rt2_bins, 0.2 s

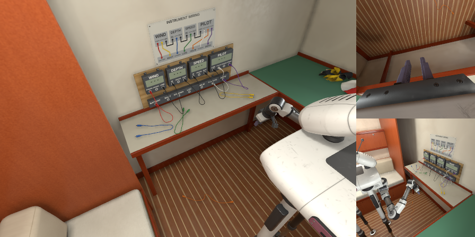R 596 -206 826, 36 1 -93, -1 100 1, 25. Base. Camera 12 524 1705, 69 -24 -68, -42 -90 -11

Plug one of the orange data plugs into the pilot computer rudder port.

0 128 128 115 128 128 128 197 128 128 128
